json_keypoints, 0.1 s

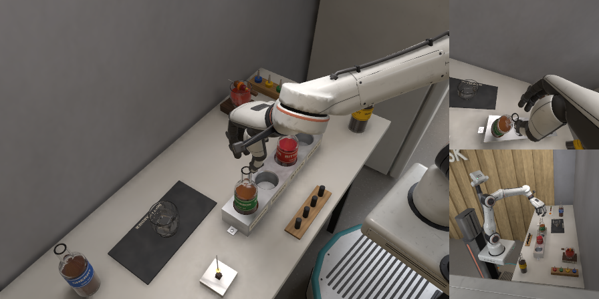R 432 395 261, 2 0 -100, 96 -29 1, 32, tips 21 40 177, 34 93 178, 9 94 178, -14 57 94, -30 55 84. Base. Camera 54 809 916, 50 -45 -74, -69 -72 -3
{"arm": {"points": [430.2, 394.6, 380.5, 407.2, 402.6, 260.2, 457.3, 387.2, 260.9], "thumb": [20.8, 39.9, 176.7], "index": [33.5, 93.4, 177.9], "middle": [8.5, 93.8, 178.4], "ring": [-13.9, 57.5, 93.7], "little": [-29.9, 55.3, 84.5]}, "base": [0.0, 0.0, 0.000]}

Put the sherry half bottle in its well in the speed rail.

{"arm": {"points": [430.0, 393.5, 380.9, 406.8, 401.6, 260.6, 457.2, 386.1, 261.4], "thumb": [21.0, 39.3, 176.7], "index": [33.6, 93.8, 177.9], "middle": [8.5, 93.7, 178.4], "ring": [-14.0, 57.6, 93.4], "little": [-29.5, 55.2, 84.5]}, "base": [1.0, 11.2, 0.006]}
